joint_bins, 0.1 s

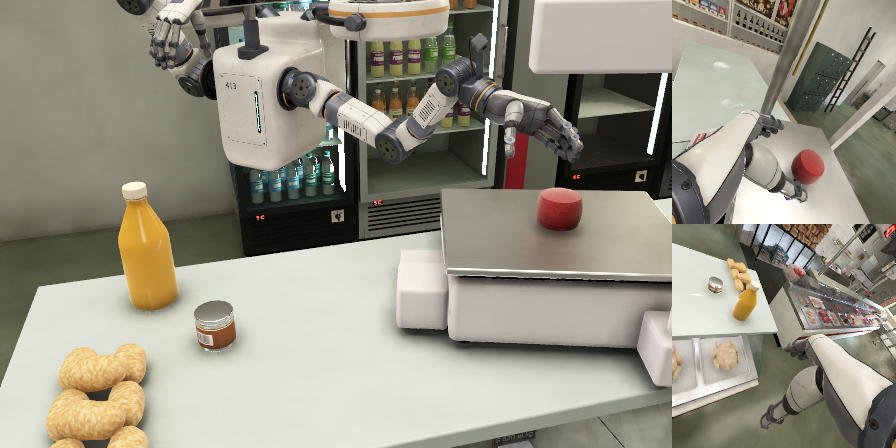R joints 148 9 -83 86 -70 101 -100, 319 55 350, 0 0 -100, 100 0 0, 96, tips 15 -12 123, 21 106 124, 4 106 125, -13 107 122, -28 104 102. L joints 22 69 49 70 5 -72 84, 280 797 249, 69 51 -51, 59 -81 -1, 96, tips 15 10 124, 21 -102 125, 4 -103 125, -12 -104 122, -28 -103 103. Torso joints 831. Camera 1287 1037 603, -75 -49 -44, -53 85 -4

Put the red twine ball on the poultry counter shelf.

128 128 128 128 128 128 128 255 128 128 128 128 128 128 128 128 128 128 128 128 128 128 128 135 132 111 115 130 138 136 237 128 127 128 128 128 128 128 128 128 128 130 128 128 129 128 128
